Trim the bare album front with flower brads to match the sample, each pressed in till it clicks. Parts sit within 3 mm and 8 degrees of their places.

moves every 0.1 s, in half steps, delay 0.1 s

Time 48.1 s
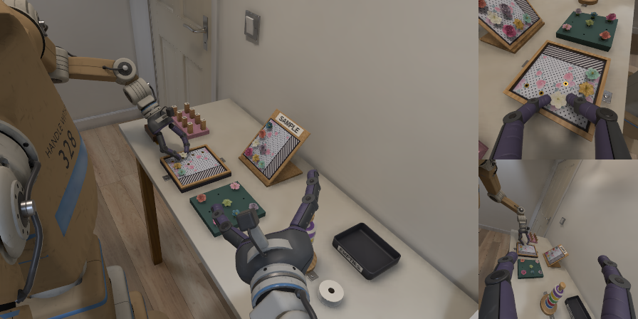C537 R514585346497507600590457506126t500426646i500574647e469599251 L463669486560572464448500414023t500520646i500481646e374602490

hold
Lt500499500
Li500501500
Lt500501500i500499500
Lt500502500i500497500
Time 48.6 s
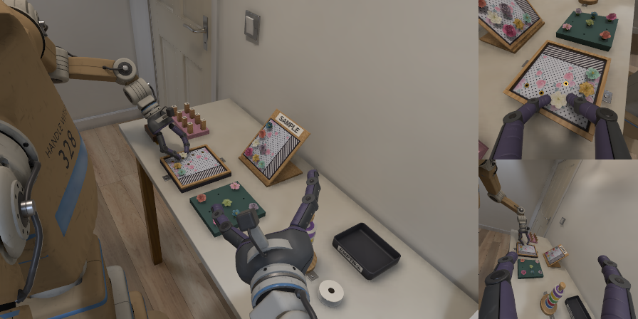C537 R514585346497507600590457506126t500426646i500574647e469599251 L463669486560572464448500414024t500521646i500481646e374602490

hold
hold
Lt500501500
L498492498t500501500i500499500
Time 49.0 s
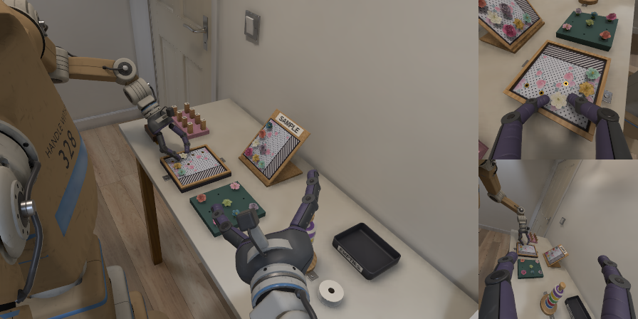C537 R514585346497507600590457506126t500426646i500574647e469599251 L463669486560572464448500414028t500523646i500478646e374602490

L498488498
L498488498
L500488500
Li500499500
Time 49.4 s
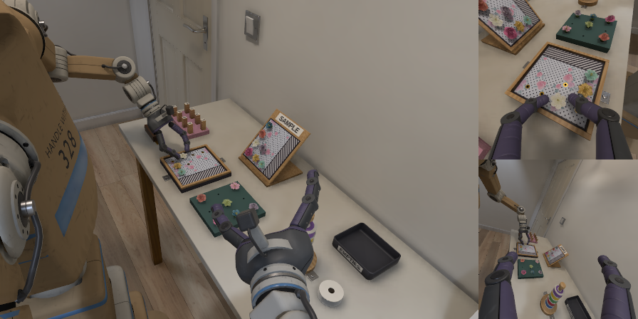C537 R514585346497507600590457506126t500426646i500574647e469599251 L463668486560572464448500414030t500524646i500477646e373601491

L498494498
L498496498
hold
Lt500495500i500504500
L498496498
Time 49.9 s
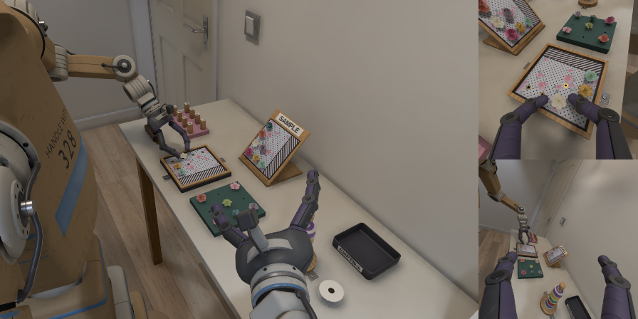C537 R514585346497507600590457506126t500426646i500574647e469599251 L463667486560572464448500414031t500524646i500477646e373601491

L498494500t500495500
L498492500t500495500i500504500
L500492500t500495500i500504500
L498492498t500495500i500504500
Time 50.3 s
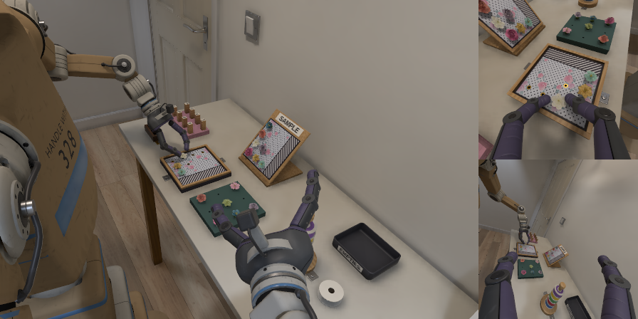C537 R514585346497507600590457506126t500426646i500574647e469599251 L463666486560572464448500414019t500517646i500481646e373600491

Lt500495500i500504500
Lt500495500i500504500
Lt500495500i500504500
Lt500495500i500504500
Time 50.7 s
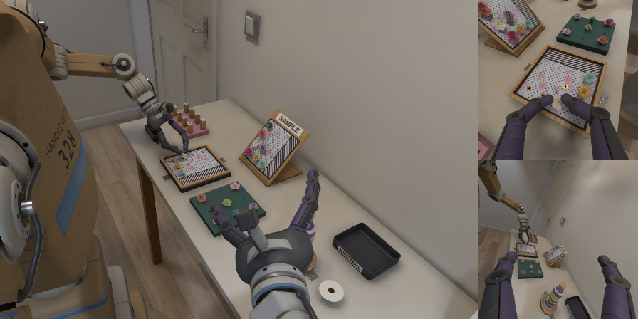C537 R514585346497507600590457506126t500426646i500574647e469599251 L463666486560572464448500414008t500511646i500486646e373600491

L500500500t500495500i500504500
L500502500t500496500i500504500
L498504498i500504500
L496506498i500504500
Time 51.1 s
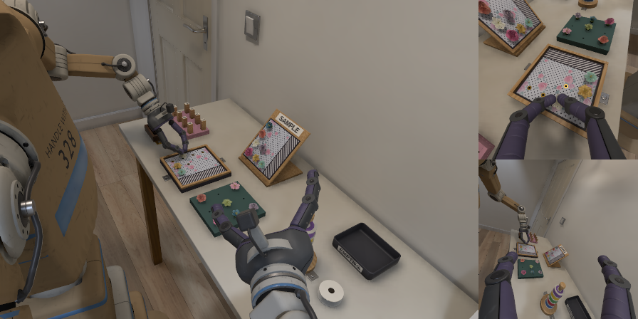C537 R514585346497507600590457506126t500426646i500574647e469599251 L463667486560572464448500414000t500505646i500490646e373600491

L496510500i500505500
L496512500i500505500
L492518501t500489494i500514493
L492518501t500479488i500528483
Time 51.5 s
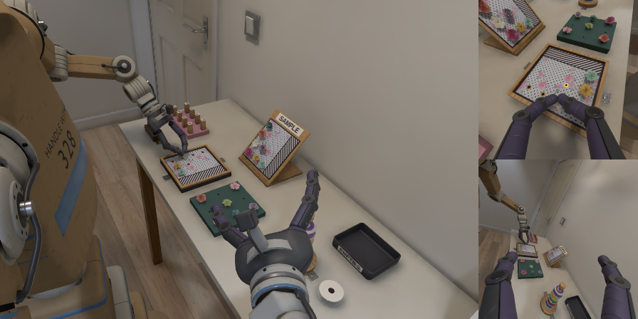C537 R514585346497507600590457506126t500426646i500574647e469599251 L463668486561571464448501414000t500506647i500492647e373601491

Lt500471481i500539472
Li500537474
hold
Lt500473483i500535475
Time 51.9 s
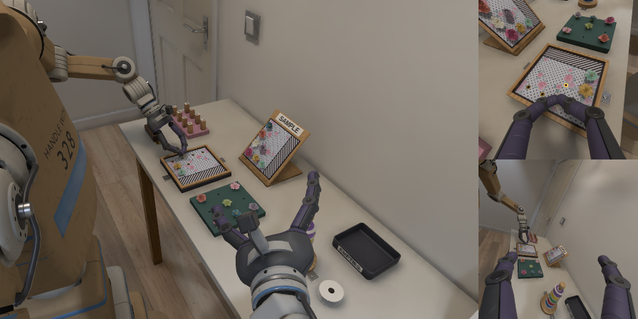C537 R514585346497507600590457506126t500426646i500574647e469599251 L463668486561571464448501414000t500505645i500495645e373601491

L496506500t500482489i500525484
L498500498t500501497i500503496
L500496498t500515500i500487501
L498494498t500516501i500485502
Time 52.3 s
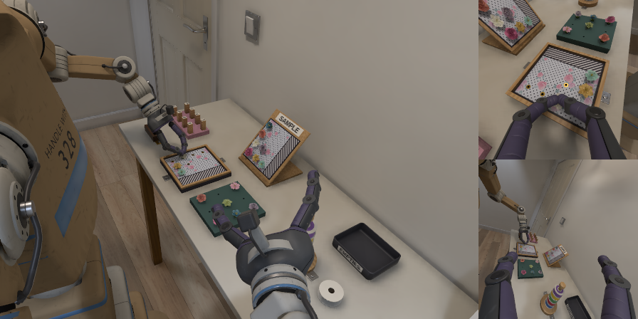C537 R514585346497507600590457506126t500426646i500574647e469599251 L463668486560572464448500414000t500508644i500493644e373601491

L498494498
L498500498t500505501
L498506498
L498508500
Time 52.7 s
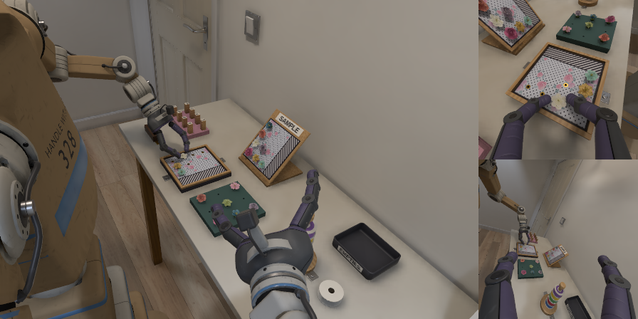C537 R514585346497507600590457506126t500426646i500574647e469599251 L463668486560572464448500414024t500521646i500480646e373601491

L498504500
hold
L498498498
hold
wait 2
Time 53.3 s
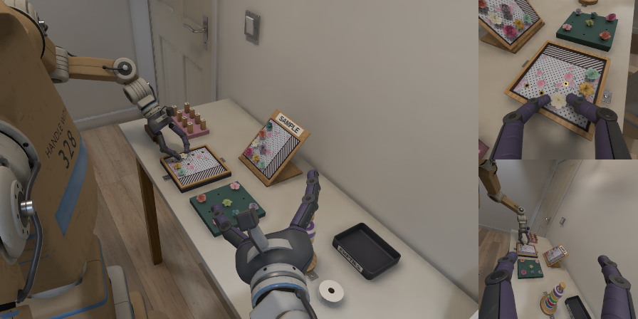C537 R514585346497507600590457506126t500426646i500574647e469599251 L463669486560572464448500414024t500521646i500480646e374602490

Lt500495500i500505500
hold
Lt500495500
Lt500499500i500501500
Lt500498499i500504499
Lt500498499
Lt500496499i500505499
hold
L500498498500504500500
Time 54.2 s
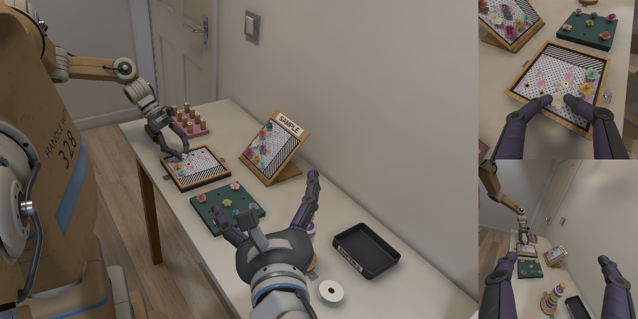C537 R514585346497507600590457506126t500426646i500574647e469599251 L463669486560572464448500414015t500515646i500484647e374601490

L500498500500510500500i500504498
L500496500500516500500
L500496500500518500500
L498496500500516500500
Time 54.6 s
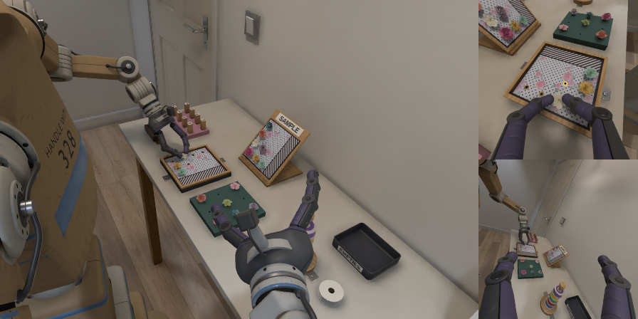C537 R514585346497507600590457506126t500426646i500574647e469599251 L463669486557572459441500419011t500514645i500486646e378600493

Lt500499500i500503500
L498496498
hold
hold
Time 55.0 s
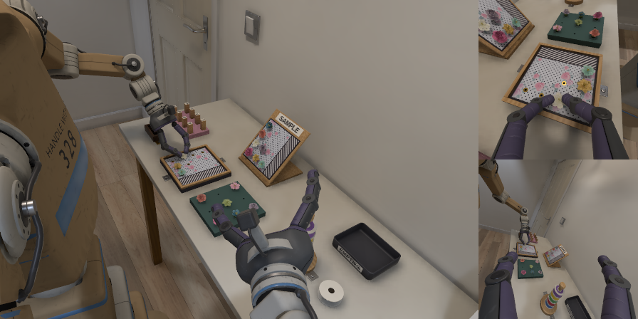C537 R514585346497507600590457506126t500426646i500574647e469599251 L463669486554572456437500422011t500513646i500486646e380600493

hold
L500476496t500500499i500501499
L503458488t500506500i500496500
L513462463t500512501i500488501
L527474434500496502500t500513501i500486501
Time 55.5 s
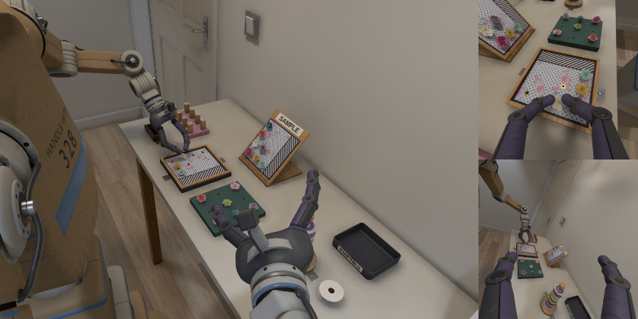C537 R514585346497507600590457506126t500426646i500574647e469599251 L464663484554572457437500422014t500516645i500485646e378599493

L538486413500490502500
L541492401502486502500
L542496395502480502500
L542498397502478502500t500501500
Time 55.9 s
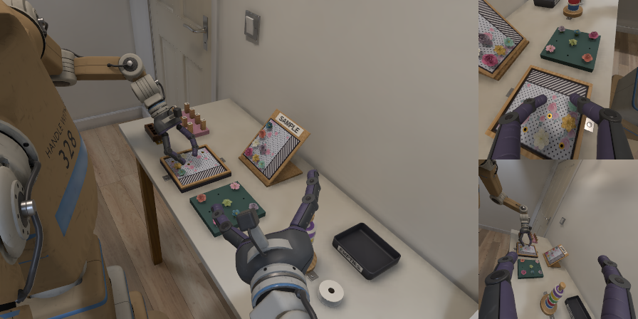C537 R514585346497507600590457506126t500426646i500574647e469599251 L472661465556573462444500417037t500527646i500473647e380608487

L543496399502476502500
L543496399502476504500
L541496399502476504500
L542496397502478502500
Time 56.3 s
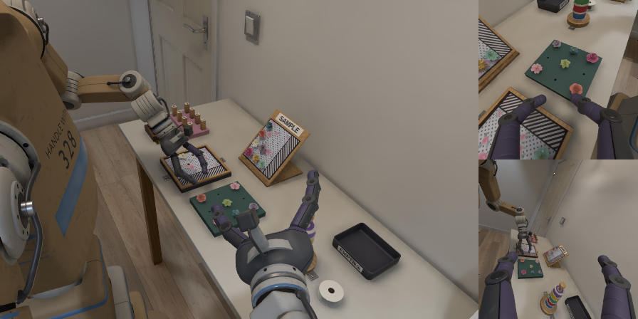C537 R514585346497507600590457506126t500426646i500574647e469599251 L482661443560575473460500409038t500528646i500473647e389619473

L541496399502482502500
L539498405502488502500e549530430
L534510417e538518449
L525522436500498500500e524508468
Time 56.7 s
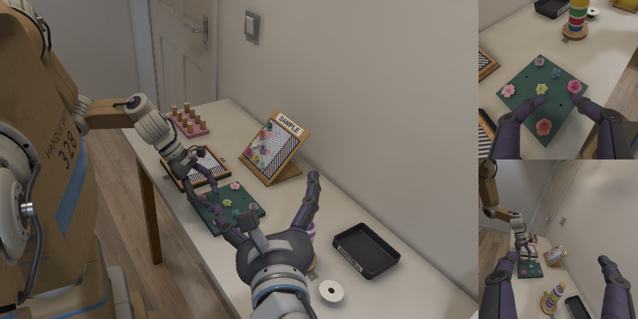C537 R514585346497507600590457506126t500426646i500574647e469600251 L492661421561577481470500404038t500528646i500473647e399626458

L513532465
L503538490
L496530504
L496516506
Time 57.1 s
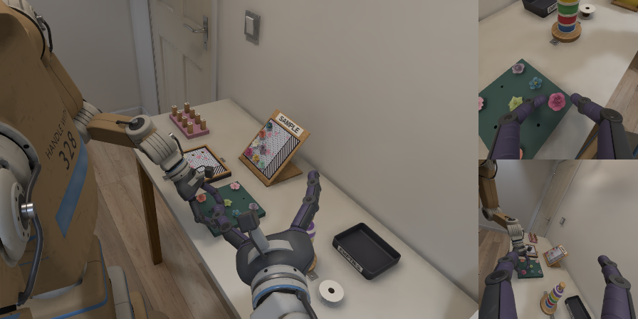C537 R514585346497507600590457506126t500426646i500574647e469599251 L495669414561577481471500404038t500528646i500473647e400626457

hold
L498500502
hold
hold
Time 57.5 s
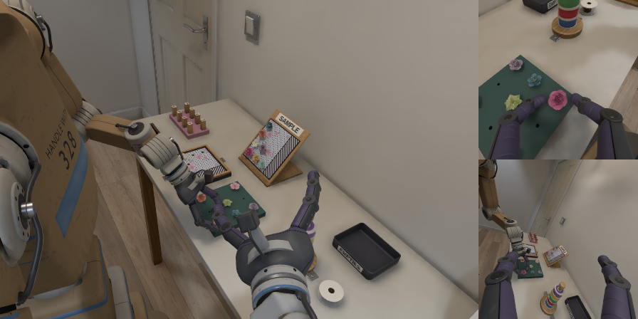C537 R514585346497507600590457506126t500426646i500574647e469599251 L495670415561577481471500404038t500528646i500473647e400626457

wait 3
L496498500t500495500i500505500
L496498502
L496498502t500495500i500505500
Li500503499
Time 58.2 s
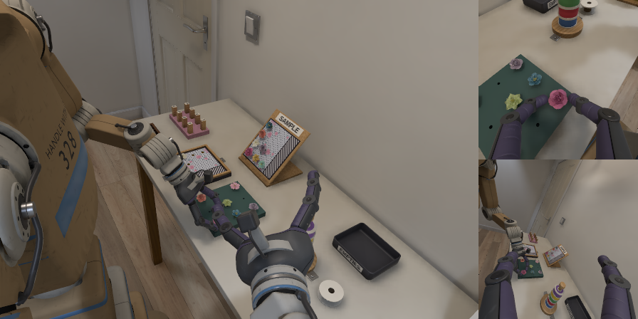C537 R514585346497507600590457506126t500426646i500574647e469599251 L494670415561577481471500404029t500523646i500477647e399626458

Lt500497499i500505499
Lt500497499
hold
hold
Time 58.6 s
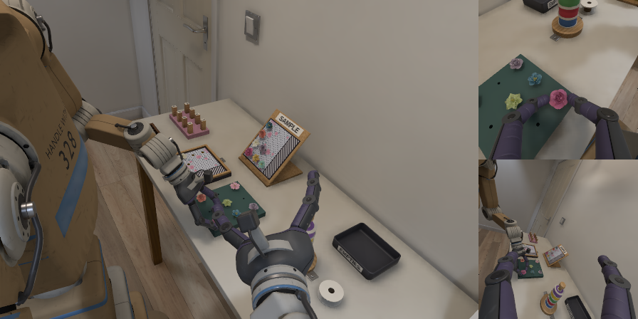C537 R514585346497507600590457506126t500426646i500574647e469599251 L494670415561577481471500404027t500522646i500479646e399626458

Lt500497499
hold
hold
hold
hold
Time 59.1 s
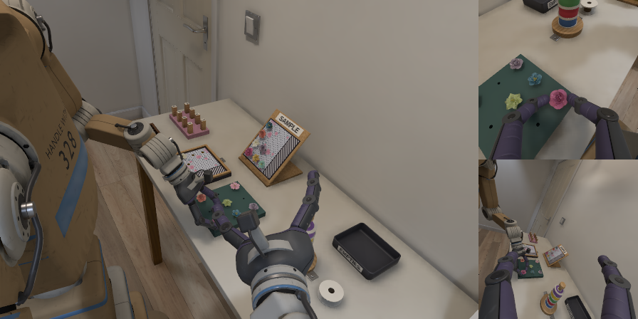C537 R514585346497507600590457506126t500426646i500574647e469599251 L494670415561577481471500404026t500522646i500479646e399626458

L498494500
L498492500
L498490500
L498488502
L496488502
